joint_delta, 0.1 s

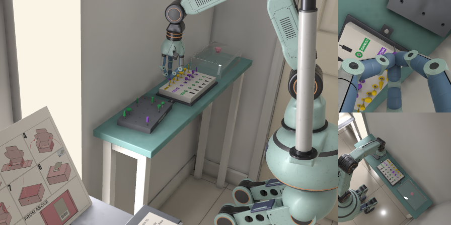R joints -12 13 99 -2 56 9, 452 99 118, 1 1 -100, 100 7 1, 0, tips 0 -7 145, 7 3 146, -8 4 146. Torso joints 157. Base. Camera -288 1576 872, 39 -78 -49, -87 -48 9

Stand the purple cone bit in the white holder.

R560490515511498447500t500502499i496499498m504498497
